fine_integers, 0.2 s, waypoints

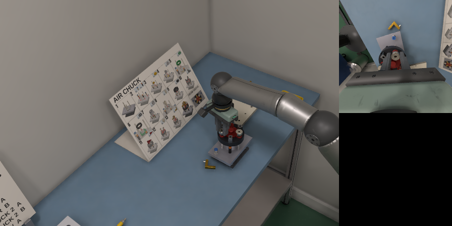R 633 183 152, 0 0 -100, 99 17 0, 24. Base. Camera -197 790 1256, 65 -31 -70, -51 -85 -9
63331,18322,15242,20273,23997,51,2393,0,0,0

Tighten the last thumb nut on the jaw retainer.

63340,18434,15254,25027,18978,55,1249,-6,17,3
